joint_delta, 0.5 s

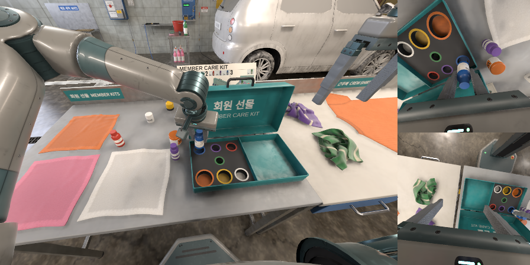R joints -4 121 27 113 -53 96 -147, 410 -440 1161, 0 0 -100, 0 100 0, 128. L joints 112 12 -102 120 86 -72 89, 498 -59 952, 29 -11 -95, 35 94 0, 38. Torso joints 622. Base. Head -7 45. Camera 135 -12 1349, 70 -8 -71, -12 -99 0

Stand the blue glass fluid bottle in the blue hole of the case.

R500499500501500500500500 L471492473505454513522496 B500500500
